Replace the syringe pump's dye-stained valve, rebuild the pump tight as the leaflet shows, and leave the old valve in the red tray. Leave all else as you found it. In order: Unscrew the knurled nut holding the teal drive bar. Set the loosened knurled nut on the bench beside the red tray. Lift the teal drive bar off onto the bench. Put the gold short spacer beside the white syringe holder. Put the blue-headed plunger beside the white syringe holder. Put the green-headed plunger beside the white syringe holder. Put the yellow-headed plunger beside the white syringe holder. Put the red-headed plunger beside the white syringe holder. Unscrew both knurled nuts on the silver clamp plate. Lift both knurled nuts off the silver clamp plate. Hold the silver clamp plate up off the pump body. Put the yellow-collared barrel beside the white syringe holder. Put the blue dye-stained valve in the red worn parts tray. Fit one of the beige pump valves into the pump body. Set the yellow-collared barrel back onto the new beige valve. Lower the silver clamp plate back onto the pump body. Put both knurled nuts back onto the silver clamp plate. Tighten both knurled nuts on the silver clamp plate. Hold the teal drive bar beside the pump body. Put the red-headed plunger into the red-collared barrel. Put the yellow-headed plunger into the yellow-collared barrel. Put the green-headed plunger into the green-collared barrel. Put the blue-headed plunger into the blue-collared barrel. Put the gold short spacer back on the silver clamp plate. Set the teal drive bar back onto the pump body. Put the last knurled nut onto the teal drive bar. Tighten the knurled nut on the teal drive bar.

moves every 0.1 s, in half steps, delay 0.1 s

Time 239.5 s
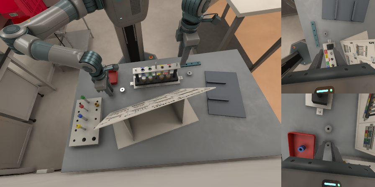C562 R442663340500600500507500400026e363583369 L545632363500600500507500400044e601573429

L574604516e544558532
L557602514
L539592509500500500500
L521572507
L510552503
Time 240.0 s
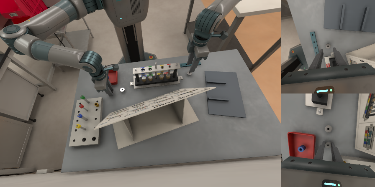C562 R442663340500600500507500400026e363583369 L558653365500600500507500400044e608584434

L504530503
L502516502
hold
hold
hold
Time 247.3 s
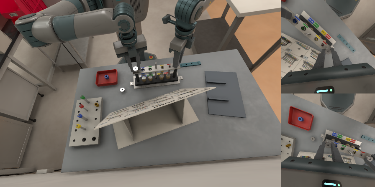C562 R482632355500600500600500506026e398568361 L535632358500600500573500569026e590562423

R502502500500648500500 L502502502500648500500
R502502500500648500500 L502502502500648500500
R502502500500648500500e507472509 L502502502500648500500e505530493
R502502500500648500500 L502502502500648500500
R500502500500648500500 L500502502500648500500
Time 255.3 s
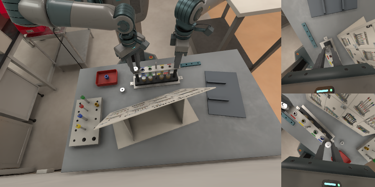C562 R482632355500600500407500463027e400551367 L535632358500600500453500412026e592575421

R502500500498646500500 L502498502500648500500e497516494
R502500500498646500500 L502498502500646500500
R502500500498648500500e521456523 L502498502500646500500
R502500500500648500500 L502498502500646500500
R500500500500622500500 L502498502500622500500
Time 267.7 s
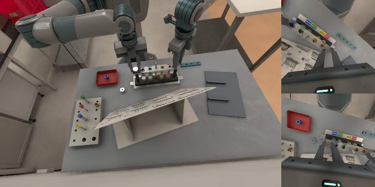C562 R482633354500600500599500484026e398568361 L535633358500600500586500551026e590564423

R501498504500646500500e503472508 L499498504500646500500
R501498504500646500500 L499498504500646500500
R501498504500646500500 L499498504500646500500e503526492
R502498502500646500500 L501498504500646500500
R502498502500646500500 L501498504500648500500
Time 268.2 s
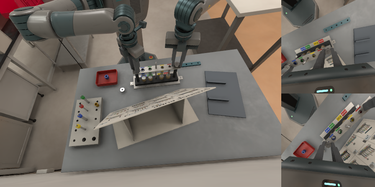C562 R482633355500600500546500411026e398562363 L535633358500600500592500461026e592569422

R502498502500646500500e507470511 L501498504500648500500e501526492
R502498502500648500500 L501498504500646500500
R502498502500648500500 L501498504500646500500
R502498502500648500500e510466514 L501498504500646500500e499522492
R502498502500646500500 L501498504500646500500
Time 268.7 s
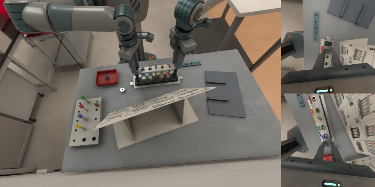C562 R482633355500600500446500416026e399555366 L535633358500600500513500401026e592574421

R502498502498646500500 L502498502500646500500
R502498500498646500500 L502498502500646500500e499520494
R502498500498646500500e516460518 L502498502500648500500
R502498500500646500500 L502498502500648500500
R502498500500648500500 L502498502500648500500
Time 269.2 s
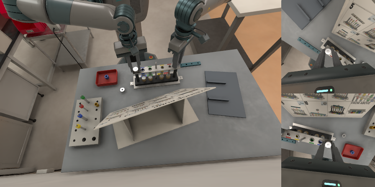C562 R482633355500600500400500503026e401547369 L535633358500600500421500438026e592578420

R502498502500650500500 L502498502500650500500e497516494
R502498502500650500500e525452526 L501498504500650500500
R501498504500650500500 L502498502498648500500
R502498502500624500500 L502500502500624500500
R500498502500578500500 L502500502500580500500
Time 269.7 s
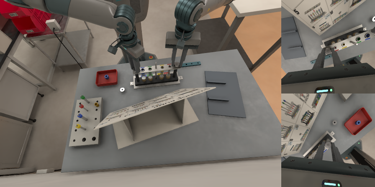C562 R483633355500600500452500588027e405537375 L535633358500600500407500537027e592581419

hold
R498496502500516500500
hold
hold
hold
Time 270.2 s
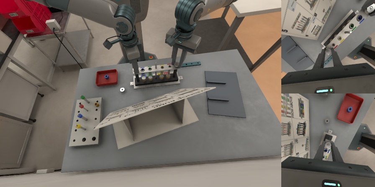C562 R483633355501600500475500597027e405536376 L535633358500600500419500558027e592581419

R500498502500502502510 L500500502500502500510
R500498502500502502509 L500500502500502500509
R500498502
R500498502500500500500
R500498502500492500500 L500496502498492500500
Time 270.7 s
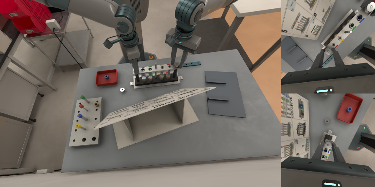C562 R483633355500600500475500597036e406536376 L535633358500600501419499559036e592582419

R500498502500454500500 L500496502498454500500
R500498502500408500500 L500496502500408500500e498492500
R500498502500374500500 L498498502500376500500
R498498502500360500500 L498498502500360500500e498484502
R498498502500356500500 L498498502500356500500
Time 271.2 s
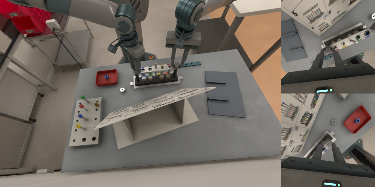C562 R483633355500600500424500566036e403542372 L535633358500600500400500502036e593580419

R498498502500354500500 L500498502500354500500
R500498502500354498500e487546476 L500498502500354500500e496484501
R500498502500354498500 L500498502500354500500
R500498502500354500500 L500498502500352500500
R498498502500362500500 L499498504500360500500e496484501
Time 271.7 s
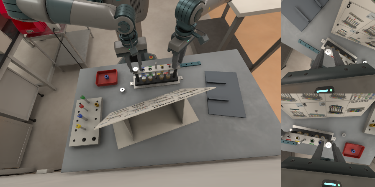C562 R483633355500600500405500468036e400551367 L535633358500600500448500415036e593576420

R500498502500400500500 L500498502500400500500
L500498502500444500500
R500498502
R500498502500494500464 L500498502500494500464
hold
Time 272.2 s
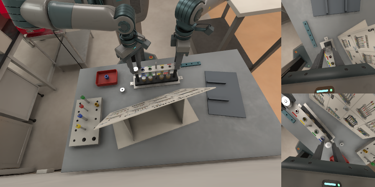C562 R482633355500600500428500431027e399555366 L535633358500600500490500401027e592574421

hold
hold
R500498502500508500500 L499498504500508500500
R500498502500544500500e505488505 L499498504500546500500
R500500502500588500500 L499498504500590500500
R499500504498622500500 L499498504500624500500e497518492
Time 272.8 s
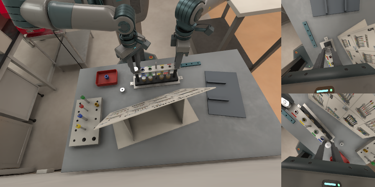C562 R483633354500600500416500446027e399553367 L535633358500600500470500405027e593575421

R499498504498636500500 L499498504500638500500
R499498504500644500500 L499498504500644500500
R502498502500644500500e517460521 L499498504500644500500e497518494
R502498502500644500500 L499498504500644500500
R500498502500646500500 L501498504500646500500
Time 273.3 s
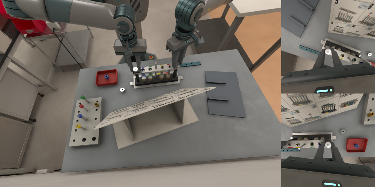C562 R482633355500600500408500540027e401545370 L535633358500600500404500472027e592579420

R500498502500644500500 L502500502500644500500e497516494
R500498500500638500500 L502500502500636500500
R500498502500600500500 L502500502500600500500
L502500502500556500500
R500498502500524502500
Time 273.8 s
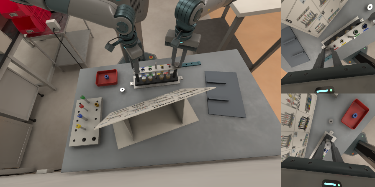C562 R483633355500600500465500594027e404538375 L535633358500600501413499549027e592581419

hold
hold
hold
R500498502500510500517 L500500502498510500517
R500498502500516500500 L500500502498516500500
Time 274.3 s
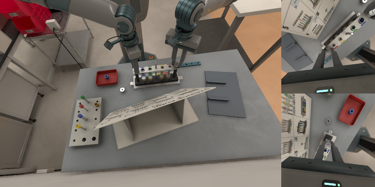C562 R483633355500600500468500595027e405537375 L535633358500600501415499552027e592581419

hold
R500494502 L500494502
R500482502500504500500 L500480502500504500500
R496466501500500500490 L500464502500498500500
R486448496500486500500 L505452509500482500500
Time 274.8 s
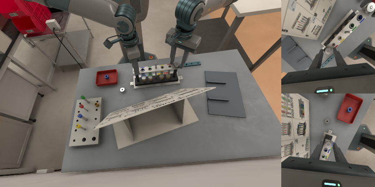C562 R483631355500600500475500597035e405536376 L535631358500600500419500558044e592581419

R472440486500468500500 L510450516500464500500e503466510
R452450471500442500500 L517460523500446500500
R431470458500418500500 L522476527500430500500
R416490448500398500500e422548481 L530494534500412500500
R409500443500388500500e418556481 L535506539500398500500
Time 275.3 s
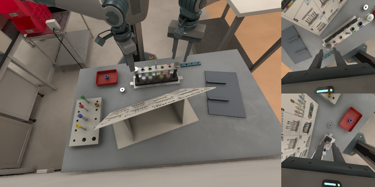C562 R473623348500600500437500578034e393539375 L539624362500600500403500523044e596575423

R405504442500384500500e419558485 L538516544500388500500
R405502442500384500500e423558487 L540522548502382500500
R403504442500382500500e426558492 L540534548502380500500
R405502442498382500500 L540546548502380500500
R403504442498382500500 L540564548500380500500
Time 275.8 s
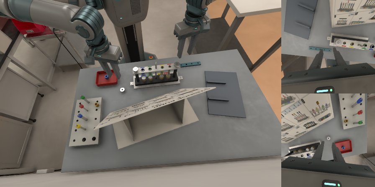C562 R455623337500600500401500514034e376550373 L546629370500600500413500451044e605576433

R405504442498382500500 L540578548500380500500e542532544
R405504442500382502500 L540590548500380500500e542534546
R405504442500382502500 L538596546500382500500
R405504442498382502500 L533598539502400500500
R405504442498382500500e463536505 L524594530502424500500
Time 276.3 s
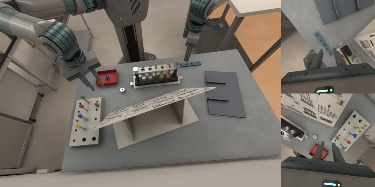C562 R435624325500600500423500436034e364561374 L554646380500600500479500402044e614583442

R405506442498384500500 L516576518500454500500
R409508445500388502500 L507556511500476500500
R422522453500402502500 L503534506
R438538463500422502500 L501518504
R461544478500450500500 L500508502
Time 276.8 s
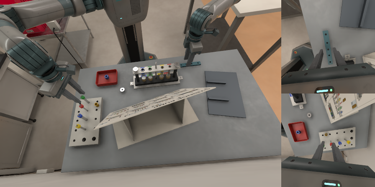C562 R416628313500600501495501400034e358568375 L557660382500600500507500400044e616590444

R479538489498474500500 L500502502
R492526497
R498514502
R502506502
hold
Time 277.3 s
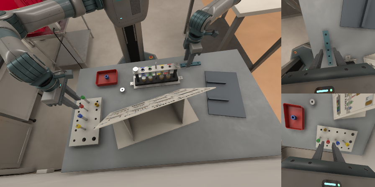C562 R413634311500600500507500400034e356571375 L557660382500600500507500400044e616590444

hold
hold
R502502502 L500512502
R502510502 L500524502
R502534502 L500526502
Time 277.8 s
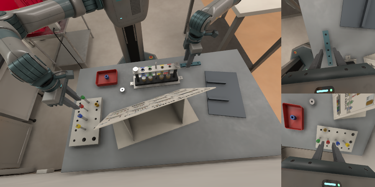C562 R414635311500600500507500400034e356571375 L557663383500600501507501400044e616591444

R500554502e503518492 L500518502
R500550502
R500530502500500500500 L500502502
hold
hold
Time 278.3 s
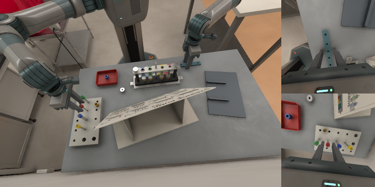C562 R413643311500600500506500400034e356574374 L557665382500600500507500400044e616592444

hold
L500498502500500500460
L500498502500500500460
L500498502500500500460
L500498502500500500490
R499496504500500500466 L500498502500500500490
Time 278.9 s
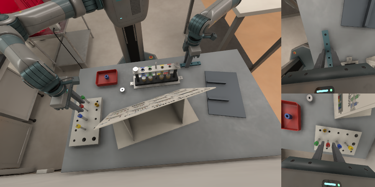C562 R414643311500600500507500400034e356574374 L557665382500600501507501400023e616592444

L500498502500500500490
hold
hold
R502498502
hold
hold
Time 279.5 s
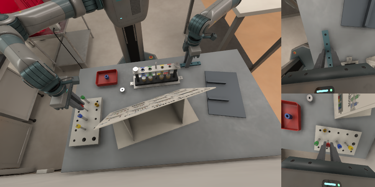C562 R414643311500600500507500400016e356574374 L557665382500600501507501400023e616592444

hold
L502494502
L502488502
L510470503e501482504
L522454503e506474513
L550454505e516474530
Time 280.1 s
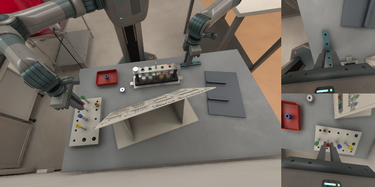C562 R414643311500600500507500400016e356574374 L558661382500600501507501400023e616590445

L578466507
L608484509
L624498511
L623506513
L613506512
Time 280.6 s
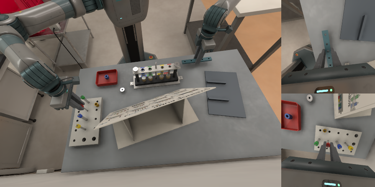C562 R414643311500600500507500400016e356574374 L576658384499600501507501400023e622590457

L590504508
L564502507
L538500505
hold
L508498503
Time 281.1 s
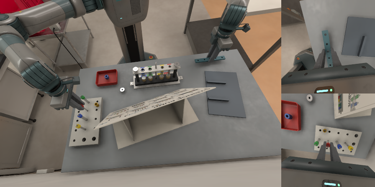C562 R414643311500600500507500400016e356574374 L591659385500600501507501400023e625591463

hold
hold
hold
R500490502
R500478502
R500462502
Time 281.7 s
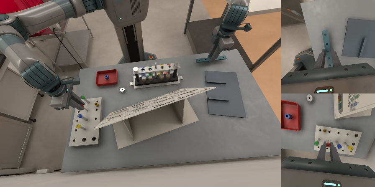C562 R414642311500600500507500400016e356574374 L592659385500600501507501400023e625591463

R501448504
R513430508
R530418516
R561422529
R589434541e553456485
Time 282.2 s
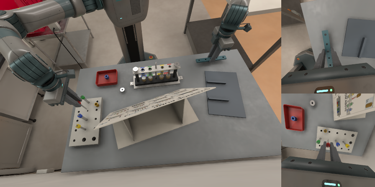C562 R418629313500600500506500400016e359568374 L592659385500600501507501400023e625591463

R610448550
R622454553
R626456556
R628458556
R628458556e587462482
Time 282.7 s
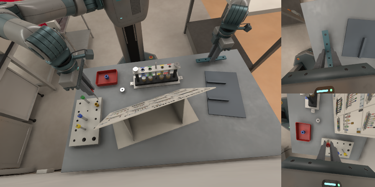C562 R440620322500600500506500400016e372560371 L592659385500600501507501400023e625591463

R628458556e593460485
R626458556e597460487
R626458556e600464490
R626458556e604468492
R626458556e607468497
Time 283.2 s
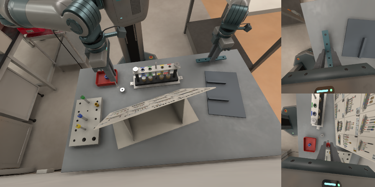C562 R469611334499600500506500400016e392551368 L592659385500600501507501400023e625591463

R626458556e611468501
R626458556e614470506
R624460555e618474510
R624460555e619476516
R626464556
